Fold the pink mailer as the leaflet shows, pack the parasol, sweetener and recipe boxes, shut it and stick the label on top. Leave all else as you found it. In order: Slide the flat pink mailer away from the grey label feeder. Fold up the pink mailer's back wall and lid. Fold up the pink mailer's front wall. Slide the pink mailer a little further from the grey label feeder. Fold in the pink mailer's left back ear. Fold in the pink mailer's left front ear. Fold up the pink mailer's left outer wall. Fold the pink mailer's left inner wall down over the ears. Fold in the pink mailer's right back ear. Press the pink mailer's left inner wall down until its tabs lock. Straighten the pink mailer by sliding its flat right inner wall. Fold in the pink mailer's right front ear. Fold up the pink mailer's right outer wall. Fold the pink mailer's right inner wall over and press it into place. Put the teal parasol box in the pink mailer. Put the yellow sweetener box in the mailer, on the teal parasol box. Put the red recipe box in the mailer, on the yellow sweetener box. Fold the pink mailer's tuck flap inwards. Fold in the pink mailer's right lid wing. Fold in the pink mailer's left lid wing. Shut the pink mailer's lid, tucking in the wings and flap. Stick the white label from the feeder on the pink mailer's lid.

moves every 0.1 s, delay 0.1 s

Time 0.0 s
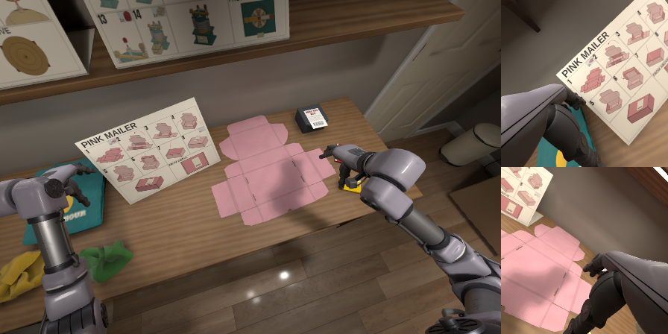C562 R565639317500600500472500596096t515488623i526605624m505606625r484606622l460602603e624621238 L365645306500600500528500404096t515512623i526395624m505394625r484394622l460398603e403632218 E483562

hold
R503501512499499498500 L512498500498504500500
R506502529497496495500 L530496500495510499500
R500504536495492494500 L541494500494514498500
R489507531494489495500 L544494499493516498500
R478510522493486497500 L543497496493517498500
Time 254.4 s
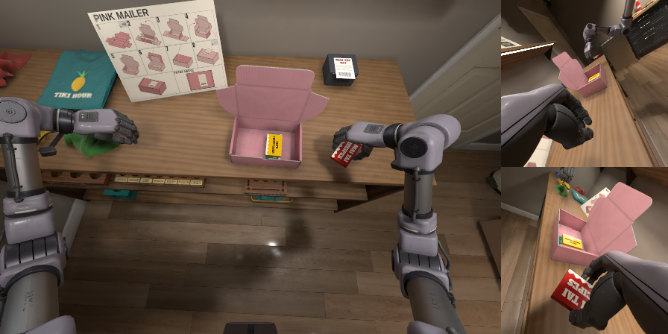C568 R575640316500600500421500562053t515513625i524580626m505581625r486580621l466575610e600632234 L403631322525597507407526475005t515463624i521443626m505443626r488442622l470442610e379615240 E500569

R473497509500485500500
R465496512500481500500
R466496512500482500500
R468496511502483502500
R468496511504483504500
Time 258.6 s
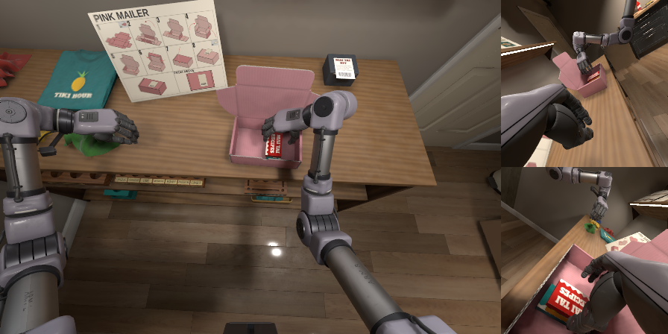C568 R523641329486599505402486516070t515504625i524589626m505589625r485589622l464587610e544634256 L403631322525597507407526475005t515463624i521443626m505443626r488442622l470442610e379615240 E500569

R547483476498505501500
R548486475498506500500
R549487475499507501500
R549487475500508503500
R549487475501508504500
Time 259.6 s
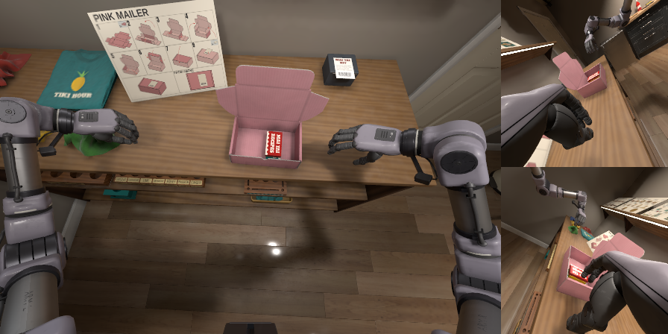C568 R567625305477597510411475538070t515504625i524589626m505589625r485589622l464587610e623613221 L403632322525596507407526474005t515463624i521443626m505443626r488442622l470442610e379615240 E500569

hold
hold
R501484513502499504500t500502500i500498500m500497500r500497500l500498500 L523502500500502496500
R500468527504499509500t500505500i500495500m500493500r501493500l501495500 L545503501501505493500
R500460534504499510500t500509500i499492500m500490500r501490500l501493499 L557503503501506491500
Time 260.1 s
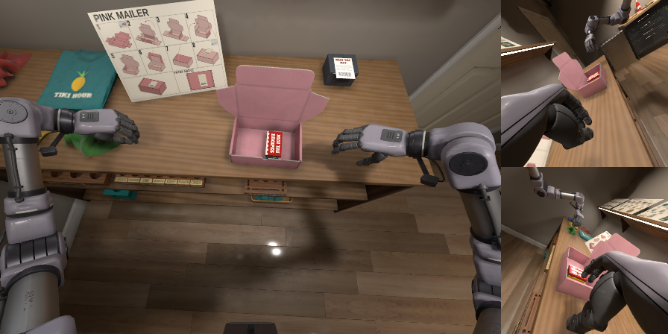C568 R568623307474596511412472538070t515504625i524589626m505589625r485589622l464586610e625611221 L406632322527596507407528475005t515463624i521443626m505443626r488442622l470442610e380616241 E500569

R499461533504498510500t500510500i499490500m500490500r501489500l501495498 L555502503501506491500
R497462532504498510500t500510500i499489500m500490500r501489500 L553503501501506491500
R498461533504498511500t500510500i499489500m500489500r501490500l501496499 L555503501502506490500
R498461533504499510500t500510500i499489500m500489500r501490500l501493500 L556504502501506490500
R496463534504498508500t500510500i499489500m500489500r501490500l502490500 L555504502501506491500
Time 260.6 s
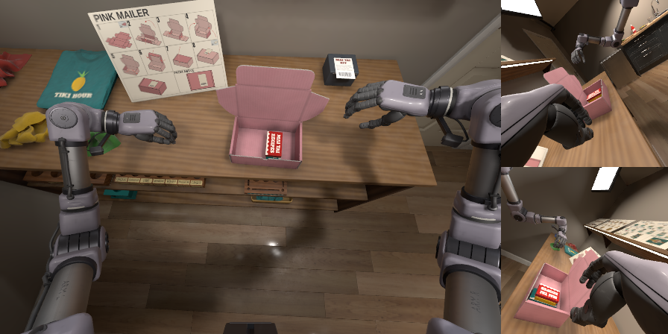C568 R566600326454587517419451532037t515520625i523572626m505571625r487571622l466575609e612612246 L439633323544589505411545488005t515463624i521443626m505443626r488442622l470442610e400630246 E500569

R488471537502496503500t500511500i499489500m500489500r501489500l502490500 L554503502501506491500
R478478541500494497500t500511500i499493500m500495500r500495500l502490500 L554503501501506491500
R471485542498493492500t500505500i499494500m500495500r500495500l501496500 L554503502501506491500
R468489541497492489500t500505500l501496500 L554503502502506491500
R466492540498492488500t500503499i500496499l501496500 L555504501501504493500
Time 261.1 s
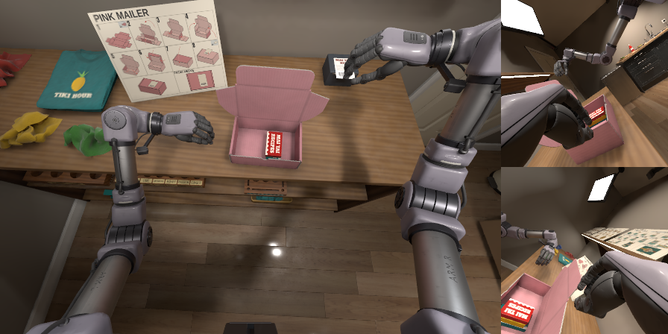C568 R558588344452587514417450525011t515533625i522559626m505559626r488560622l469562609e592605270 L465635324557582500418557497005t515463624i521443626m505443626r488442622l470442610e419636250 E500569

R463495538498492488500t500509497i500495498m500497499 L555504500501502496500
R460504530499495491500t500502500i500500499m500499500 L555504498
R456512522499498495500 L556505498
R456519516500500497500t500497501m500501500 L554509503500500500500
R458519514i500501501 L550513510
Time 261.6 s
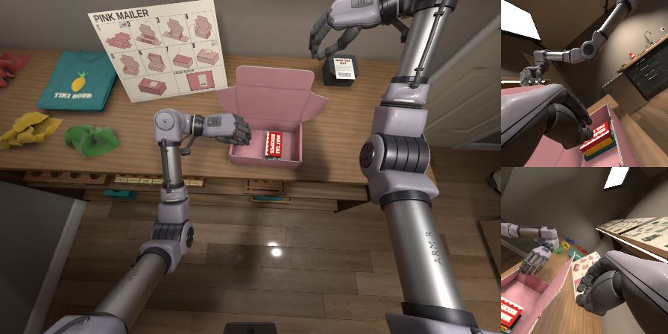C568 R539588361465594505408465516003t515538624i521556625m505556625r488557622l470558609e565586287 L495637323563578499422563501005t515463624i521443626m505443626r488442622l470442610e447639251 E500569

R473513509 L545518520
R491505503 L537521525
L523521519
L508519509
R500501500 L499517502
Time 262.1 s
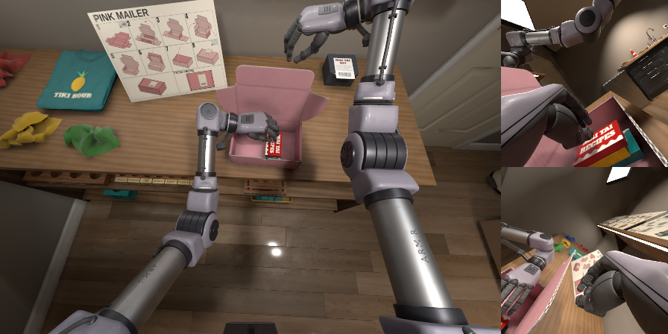C568 R527593365467594506407466516006t515536624i521557626m505557625r488557622l470558609e557586288 L516646332563578498422563501005t515463624i521443626m505443626r488442622l470442610e462631257 E500569

L498516501
L500516502
L500517501t499506502
L500515500t498511504
Lt497516505
